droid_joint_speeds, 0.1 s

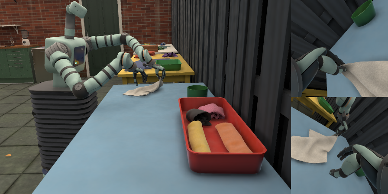R joints 45 38 -10 104 88 -93 17, 562 -164 102, 11 13 -99, 65 74 17, 44, tips 13 12 104, 18 68 105, 3 68 106. L joints 105 35 -102 75 74 -62 103, 678 62 74, 11 1 -99, -99 -6 -11, 0, tips 14 -30 105, 18 -43 106, 4 -42 105. Torso joints 189. Base. Camera 771 -1546 425, -12 95 -29, 99 12 -4

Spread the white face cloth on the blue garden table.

[0.00, 0.00, 0.00, 0.00, 0.00, 0.00, 0.00, 0.46, 0.000, 0.000, 0.000, 0.000, 0.000, 0.000, 0.000, 0.000, 0.000, -0.10, -0.14, -0.08, -0.28, 0.14, 0.16, -0.24, 1.00, 0.000, 0.000, 0.000, 0.000, 0.000, 0.000, 0.000, 0.000, 0.000, 0.000, 0.000, 0.000, 0.00]
